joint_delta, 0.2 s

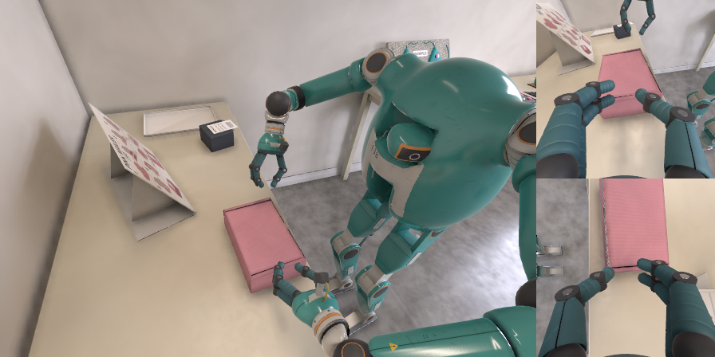R joints 42 49 -28 117 65 -80 53, 459 -128 144, 31 45 -84, 94 -3 33, 32, tips 0 -24 145, 12 24 146, -12 25 147. L joints 62 56 -67 64 -22 67 155, 522 160 137, -3 -94 -34, -97 11 -20, 28, tips 0 22 145, 12 -23 146, -12 -23 146. Torso joints 483. Base. Camera 721 433 699, -32 -68 -66, -92 39 4

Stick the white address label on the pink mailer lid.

R438567546522502543441497t500501500i500499500m500498500 L513487495491487494495480t500492497i500507499m500507499 B500500500
